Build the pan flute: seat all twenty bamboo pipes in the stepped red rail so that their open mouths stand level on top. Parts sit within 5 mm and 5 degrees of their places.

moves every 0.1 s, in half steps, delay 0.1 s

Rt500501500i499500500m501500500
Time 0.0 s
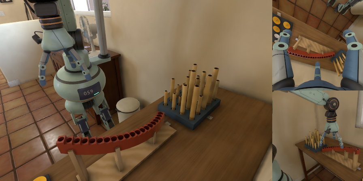C531 R440550369500600499580500561142t500418647i571541647m429541647e420454448

R506498503t500512500i490494500m510494500
R517494508500496500500
R539488516500490500500t500511499i491495499m509495499
R560482526500486500500t500507499i491495499m509495499
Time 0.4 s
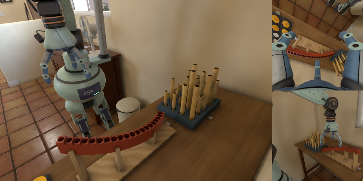C531 R444549371500600499578500563123t500430647i560535647m440535647e421454449

R579478534500478500500t500506500i490495500m510495500
R589480539500472500500t500505500i490494500m510494500
R595482540502468500500t500505500i489494500m511494500
R595484540502466498500t500507500i490494500m510494500
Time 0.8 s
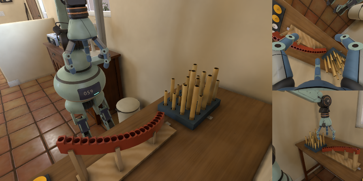C531 R463545379500600499564501577101t500438647i549528647m451528647e423454451

R598488542500464498500t500508500i490494500m510494500
R598492542500464498500t500509500i490494500m510494500
R596496542502466500500t500509500i490494500m510494500
R589500537502472500500t500509500i490494500m510494500
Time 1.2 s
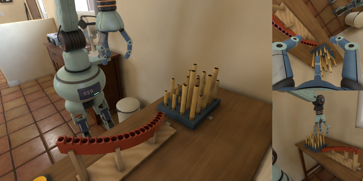C531 R481543388500600499544501590079t500447647i538522647m462522647e426454451

R577504532500478498500t500510500i490494500m510494500
R562504526500484498500t500512500i490494500m510494500
R542504518500490498500t500512500i496497500m504497500
R527502511t500512500i496498500m504498500
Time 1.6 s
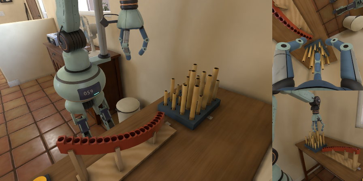C531 R498543394499600499529501596050t500461647i526515647m474515647e434457448

R513502507502498498500t500503500
R504500502t500508498i486492495m514492495
Rt500505500i499499500m501499500
Rt500511497i488493495m512493495
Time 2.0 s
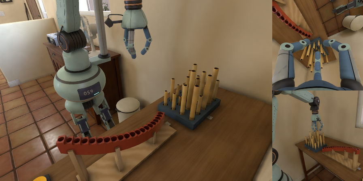C531 R500543395500600500528500596032t500471646i519511645m481511645e435457448

Rt500501501i506503502m494503502
Rt500499501 B501502500
B505506500
B509512500
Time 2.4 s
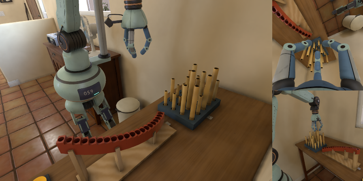C531 R500543395500600500528500596036t500473646i522513646m478513646e435457448

B514518500
B517524500
B521528500
B523531500
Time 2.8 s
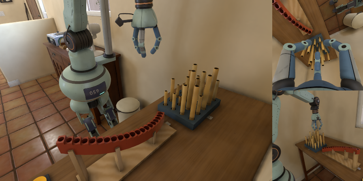C531 R512543396500600500528500596039t500472647i524514646m476514646e448457448

B525534500
B526535500
B526535500
B525534500
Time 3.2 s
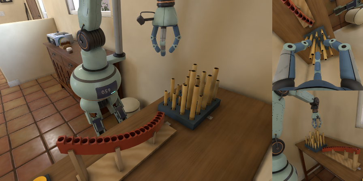C531 R532543396500600500528500596039t500472647i524514646m476514646e466457448

R498500500 B523532500
B521529500
B518525500
B515519500
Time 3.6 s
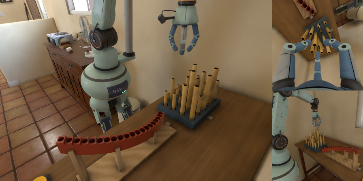C531 R546544396500600500528500596039t500472647i524514646m476514646e479457449

B511514500
B506508500
hold
hold
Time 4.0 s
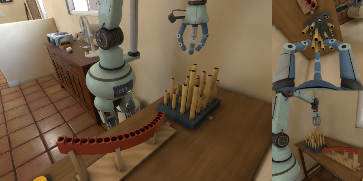C531 R553544396500600500528500596039t500472647i524514646m476514646e487457449

hold
hold
hold
hold
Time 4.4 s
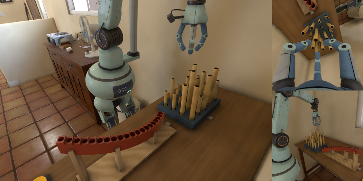C531 R552544396500600500528500596039t500472647i524514646m476514646e487457449

hold
R502496500
R508496499
R514514499
R518534498
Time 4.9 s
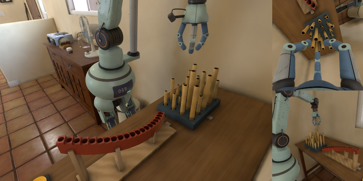C531 R554543396500600500528500596039t500472647i524514646m476514646e489458448

R520552498
R520560498
R516556500
R510544501498502500500
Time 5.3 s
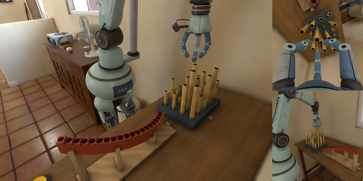C531 R558554396500600500528500596039t500472647i524514646m476514646e494461444

R504532500
R500518500
hold
R500502500
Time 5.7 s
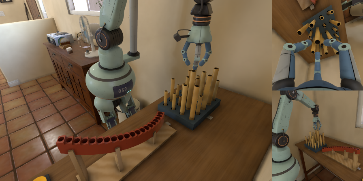C531 R559560396500600500529500596039t500472647i524514646m476514646e496462443

hold
hold
R498510500
R498522500
R498534500
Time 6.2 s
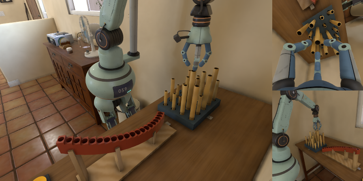C531 R558562396500600500529500596039t500472647i524514646m476514646e496462443

R498540500
R500534500
R500524500
hold
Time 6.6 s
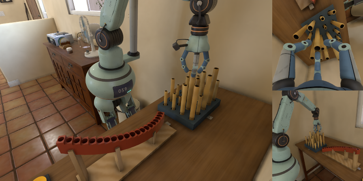C531 R558569396500600500529500596039t500472647i524514646m476514646e498463441

R500502500
hold
hold
Rt500512500i490495500m510495500
hold
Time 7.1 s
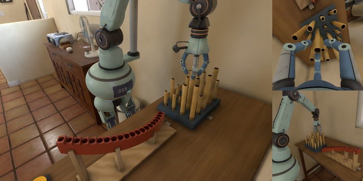C531 R558570396500600500529500596039t500472647i524514646m476514646e498464441

Rt500508500i492496500m508496500
Rt500505498i493496497m507496497
Rt500502500i497498500m503498500
Rt500507497i492495496m508495496
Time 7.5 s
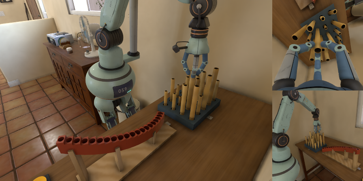C531 R558570396500600500529500596018t500483646i515509646m485509646e498464441

Rt500512494i485491491m515491491
Rt500517491i479488486m521488486
R500492500i480489488
R500480500t500515492
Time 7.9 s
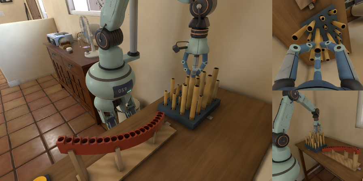C531 R558570396500600500529500596015t500485646i514507645m486508646e498464441

R500458500
R498432500i481491488
R492410503502500500500
R481400510
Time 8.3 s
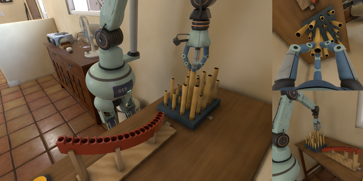C531 R558558396500600500529500596015t500485646i513507645m486508646e494460445

R471402513
R461414512
R451432503
R442454492
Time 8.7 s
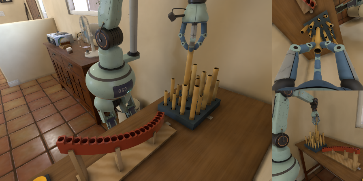C531 R551539398501600500529500596015t500485646i513507645m486508646e483455452

R434480477
R422502460
R419520450
R423534446
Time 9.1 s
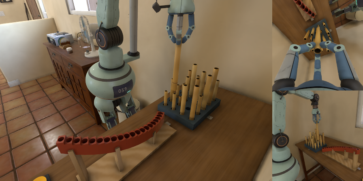C531 R535535392501600500529499596015t500485646i513507645m486508646e478454454

R439542452
R457544466
R476538481
R489528493i481492489
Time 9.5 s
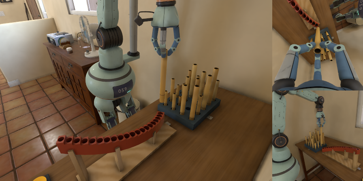C531 R524543383500600501529499596015t500485646i513507645m486508646e477454451

R496518500
R500508500
R502504500
hold
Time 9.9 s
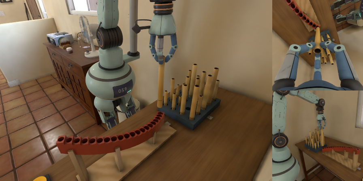C531 R522548382500600500529500596015t500485645i513508645m486508646e478455450

hold
hold
R500506498
R500512498
R500518498
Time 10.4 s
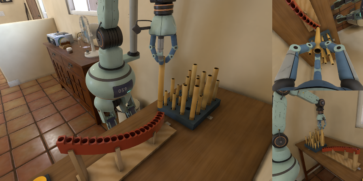C531 R523549382500600500529500596015t500485645i513508645m486508646e478455450

R500520498
R500516498498500498500
R500512498
R500512498
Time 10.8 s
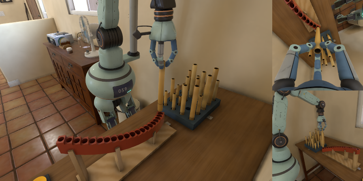C531 R523552382500600500529500596015t500485645i513508645m486508646e479455449

R500516500
R500520500
R500520500
R500512500
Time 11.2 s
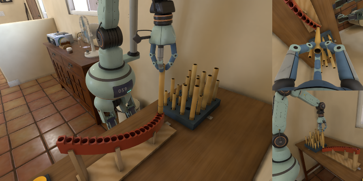C531 R523556382501600499529500596015t500485645i513508645m486508646e480456447

hold
hold
R498506502
R498516502
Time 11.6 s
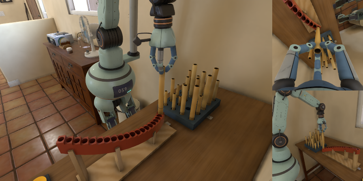C531 R523557382501600499529500596015t500485645i513508645m486508646e480456447

R498524502500500498500
R498528502
R498526500
R500520500
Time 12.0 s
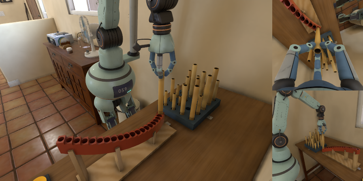C531 R522563382502600500529500596015t500485645i513508645m486508646e481456446

R500510500
hold
Ri481493490
R500500500
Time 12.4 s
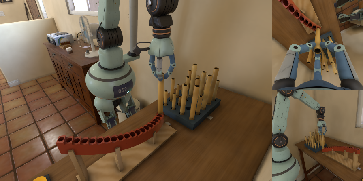C531 R522565382502600500529500596015t500485645i513508645m486508646e481457445

Rt500511495i485494493m516491491
Rt500504499i495497498m506497498
R500498500t500499500i501500500m499500500
R500496500t500497500i503501500m498501500
